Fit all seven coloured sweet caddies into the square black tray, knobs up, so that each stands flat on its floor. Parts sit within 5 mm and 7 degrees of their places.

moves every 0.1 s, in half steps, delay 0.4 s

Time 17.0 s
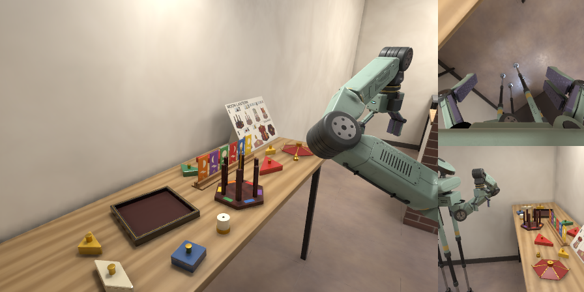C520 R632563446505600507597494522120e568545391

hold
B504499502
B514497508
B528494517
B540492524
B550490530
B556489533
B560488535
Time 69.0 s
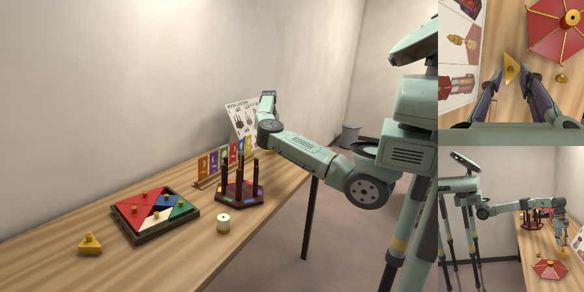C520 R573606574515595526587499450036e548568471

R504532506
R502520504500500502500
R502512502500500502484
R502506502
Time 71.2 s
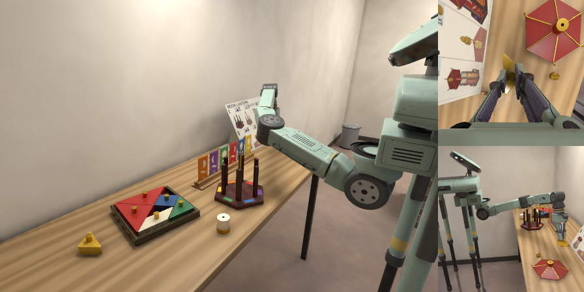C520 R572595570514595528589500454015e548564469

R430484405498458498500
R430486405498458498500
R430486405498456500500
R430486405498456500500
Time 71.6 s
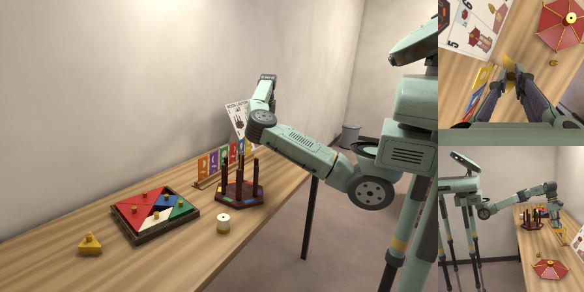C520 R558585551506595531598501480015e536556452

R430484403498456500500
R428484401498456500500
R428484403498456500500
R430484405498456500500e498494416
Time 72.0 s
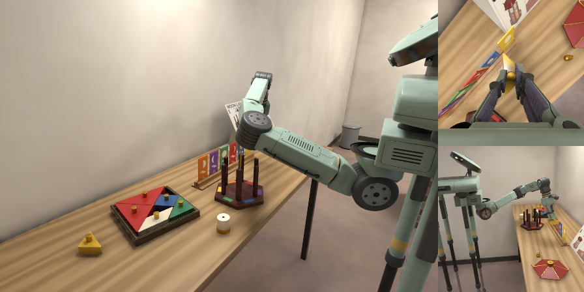C520 R543581531496595531599500513015e526553431

R430486403500456500500
R430486405500458500500
R428484405498458500500
R430484405498456500500
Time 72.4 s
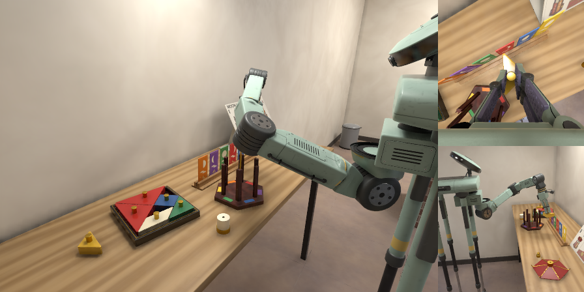C520 R528577509486595527590500545015e524549410

R430484405498456500500
R430484405500456500500
R430484405500458500500
R430484405498456500500
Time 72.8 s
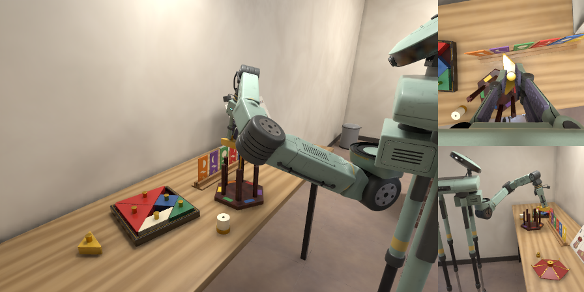C520 R512574488478595522571500571015e525548392

R430484405498456500500
R430482405500456502500e518494463
R430484405500458502500
R430486407498458500500
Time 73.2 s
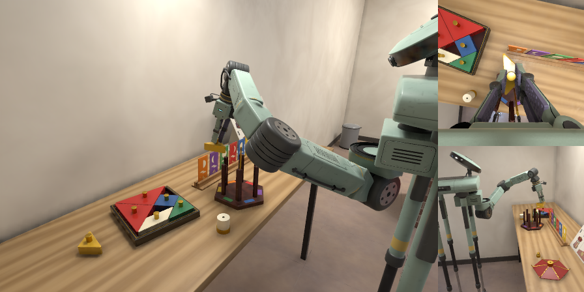C520 R496571468473595514544499590015e529546378

R428494409498458500500
R429506415500458502500
R429536427500456502500
R429566447498458500500
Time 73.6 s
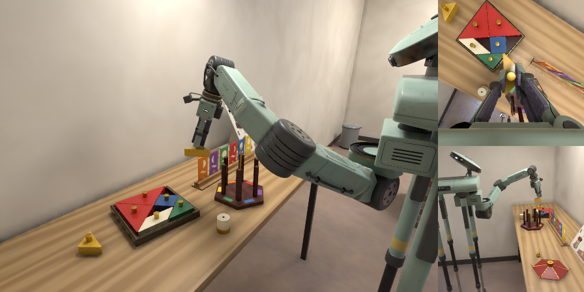C520 R481567446470595504512500599015e534544369

R436590470498458500500
R445602486500458502500
R456596495500462502500
R466580498500466502500
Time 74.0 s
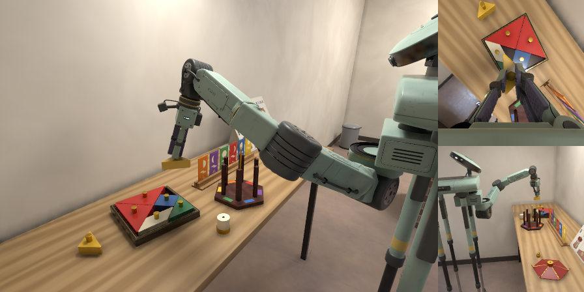C520 R465572429471595494479500598015e535544366

R476558502500474502500
R484538503500484502500
R492520501500492500500
hold
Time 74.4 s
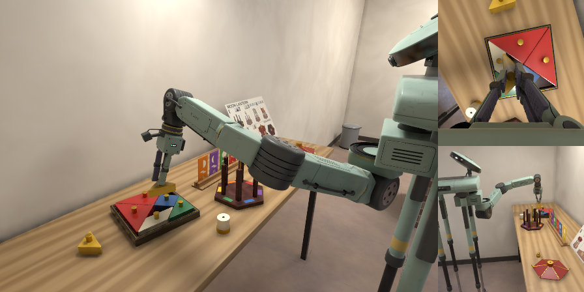C520 R453592425474595485450500587015e530552369

hold
hold
R502514502
R502532504e494522494
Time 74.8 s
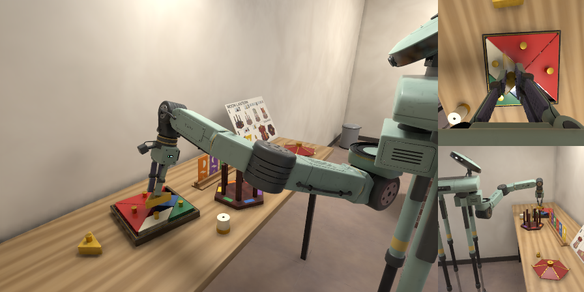C520 R450599425476595482441500581015e527556372

R500542504
R500540500
R500538500
R500532500
R500522500
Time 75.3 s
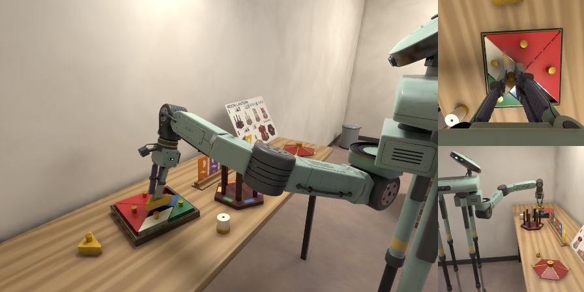C520 R451603426476595482441500581015e526558372

R500514500
hold
hold
hold
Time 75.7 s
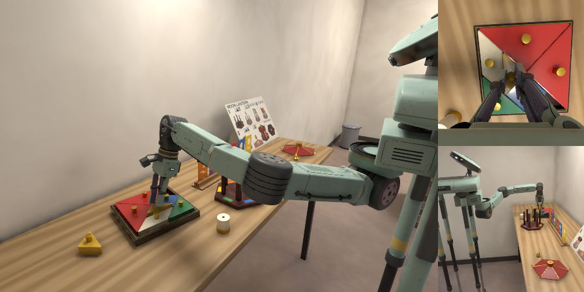C520 R450611426476595482441500581015e526562370

R500500500500500502511
hold
R500500500500500500500
hold
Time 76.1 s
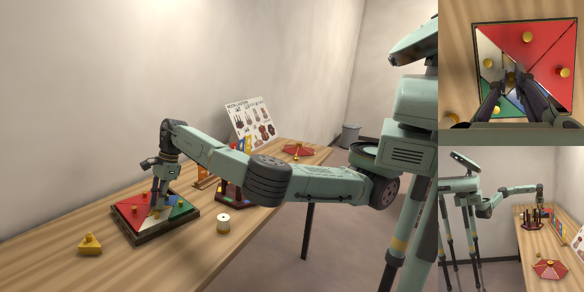C520 R450613426476595482441500581015e526563370

R500492500
R500476500
R496460496500504500510
R489452489498512502500
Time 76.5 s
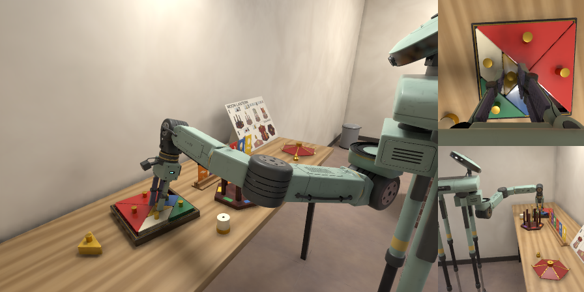C520 R450613426475595482441500581026e526563370

R474458472496520506500
R455474455495528508500
R442486442495532510500
R440496440497534510500
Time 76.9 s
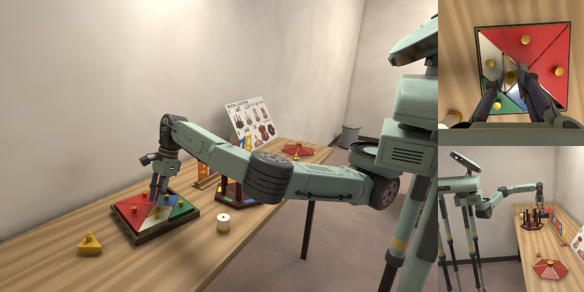C520 R450608426475595482442500581028e526561370

R438502440497534510500
R440506440497532510500
R440508440497532512500
R438508438497534512500
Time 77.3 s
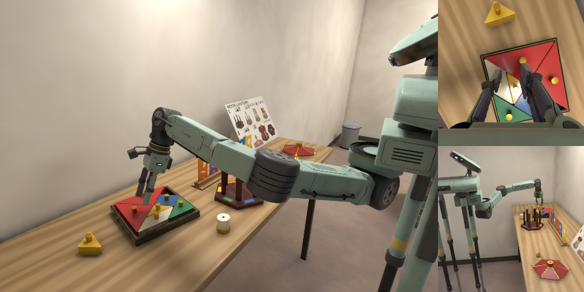C520 R441601417467593485459500591036e528559367

R444510444499534512500
R451512451501534512500
R462512461499528510500
R476512474499522508500
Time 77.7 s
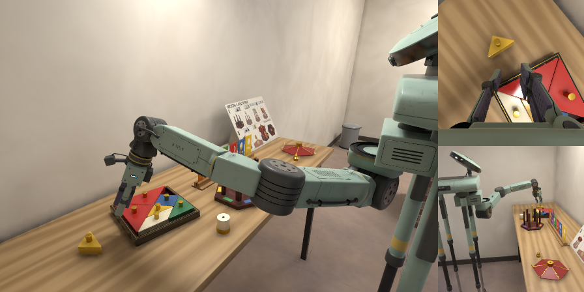C520 R427602403457590493483500599036e530563362

R487508487502514506500
R494504494
hold
hold
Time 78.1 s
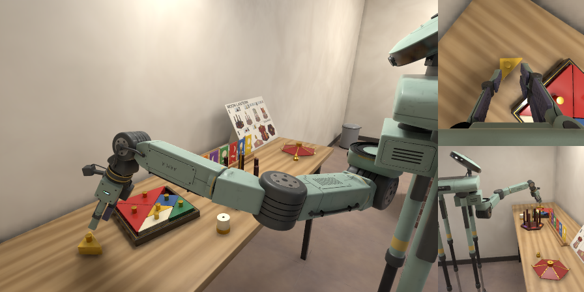C520 R417604392450587504508500600036e530569359

R492516501498500500492
R484534501
R482540503
R484534503
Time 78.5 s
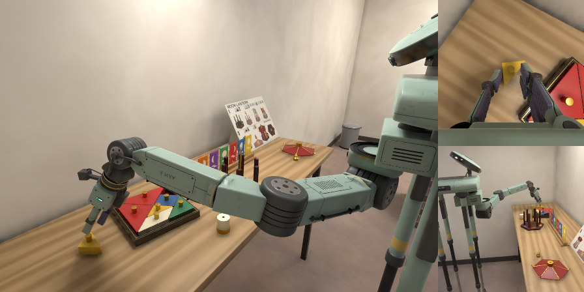C520 R415606391448585507514500599036e530571357

R490524501
R494514502500500500483
R496508502
R498504500
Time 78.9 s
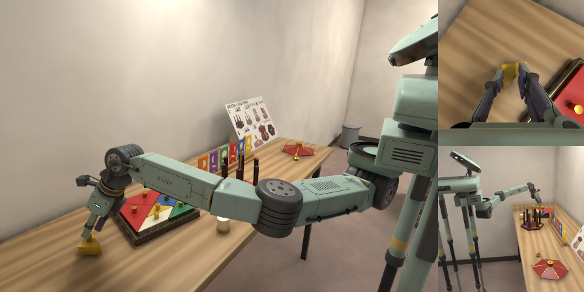C520 R412611391449586507514501599028e529573360

R500502500
hold
hold
R500502500500500500494
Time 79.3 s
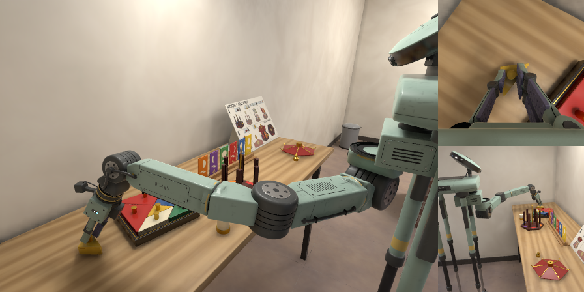C520 R410615391449586507514500599018e527575361

R500498500
R500484500
R500464502
R504442506
R509432513
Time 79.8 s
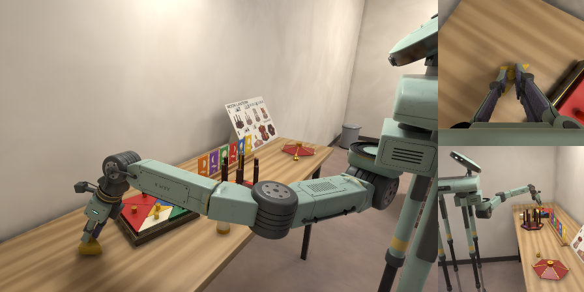C520 R410615391449585507514501599015e527575361

R524438534500502500500
R540448559
R551466576500502498500
R555484580500504498500
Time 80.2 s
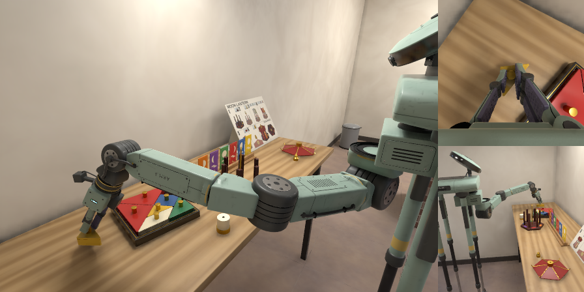C520 R411606392449586507514500599015e527572362

R555494580
R557498582
R557500584500502498500
R557500582500504498500e497496508
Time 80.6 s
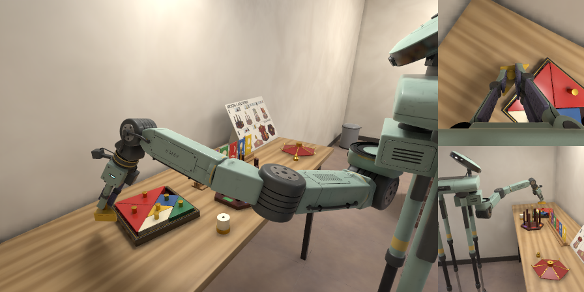C520 R420596406449586508516501599015e530565361

R557500584
R555500582
R557500584500502500500
R555502580500504500500
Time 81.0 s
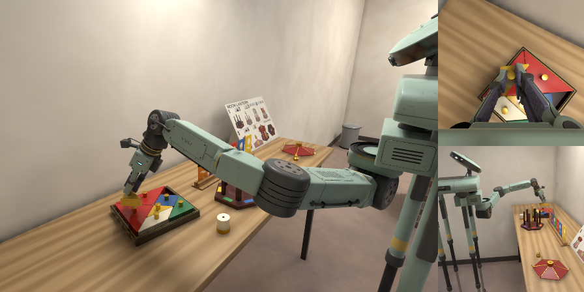C520 R433596424449586508517501598015e531562360

R550504569
R540508557
R527512540500502498500
R518512527
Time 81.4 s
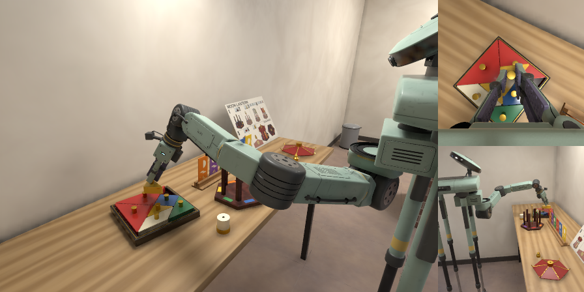C520 R445596442449585509519501598015e530560364

R509506513
hold
R500500500502502500500
hold
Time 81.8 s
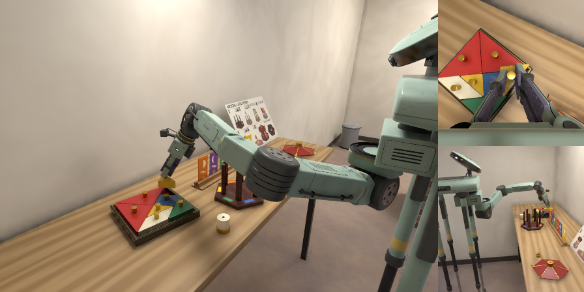C520 R453598453450586510520501598015e528558369

R500500500500500500500
R500502500
R500516500
R500532500500498500500
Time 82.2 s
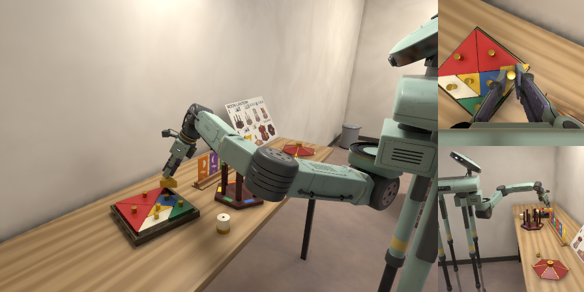C520 R454598454450586511521500598015e527559369

R500540500
R500540500
R500536500
R500532500
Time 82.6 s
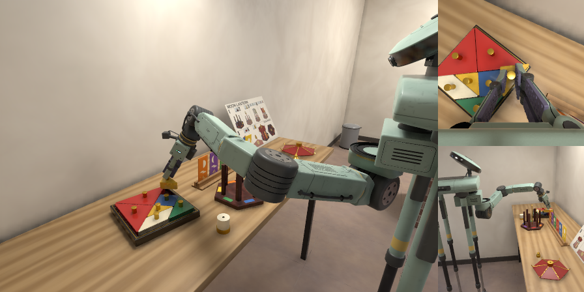C520 R454601454450586510521500598015e527559369

R500522500
R500512500
R500506500
hold
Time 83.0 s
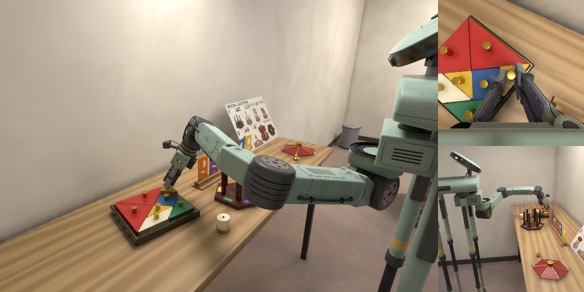C520 R454609454450586510520500598015e527563368

hold
R500500500500500500510
hold
hold
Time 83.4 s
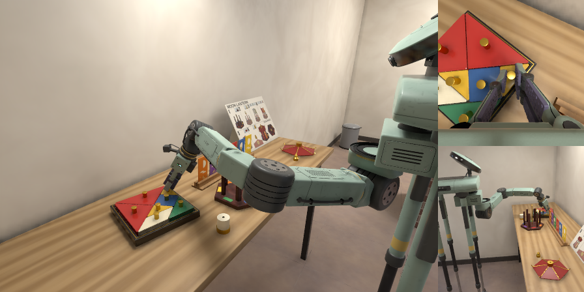C520 R454612454450586510520500598015e526565368

R500498500
R500496500
R500478500
R502454500
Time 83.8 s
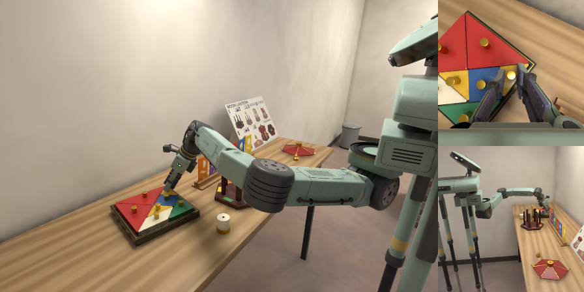C520 R454612454450586510520500598025e526565368

R508430499500504500500
R516416495500508500524
R531416492500512500500
R541428493500512500500
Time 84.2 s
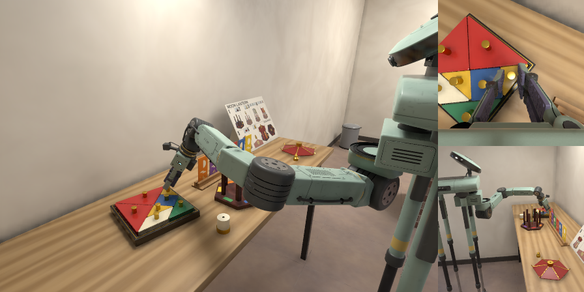C520 R454609454450586510520500598025e526564368

R535446492500510500500
R526466496498508500500
R512484497
R504496500500502498500
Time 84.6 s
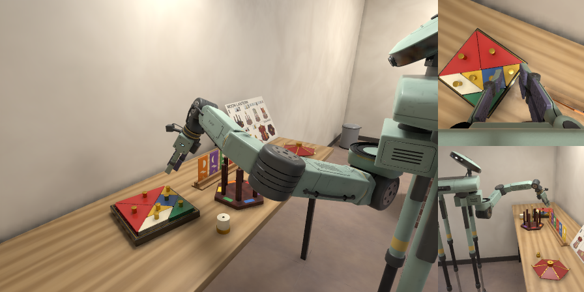C520 R459591453450586514527500596036e530556366

hold
hold
hold
hold
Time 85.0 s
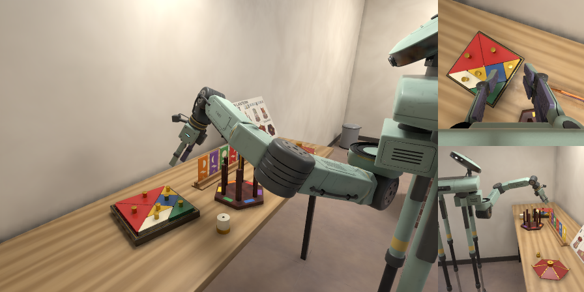C520 R464584452451586515531501595049e533553363

R500500500
hold
hold
hold
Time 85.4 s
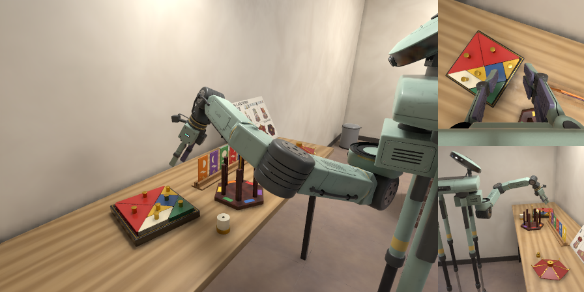C520 R464585452451586516532501595049e532553363

hold
hold
hold
hold
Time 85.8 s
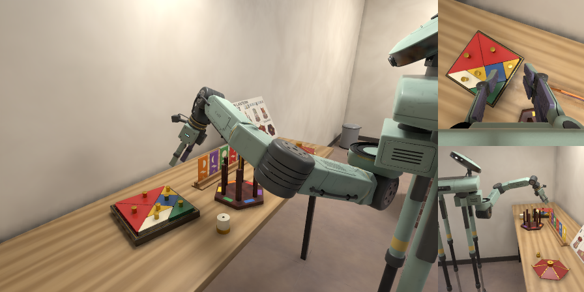C520 R464585452451586516532501595049e532553363

done
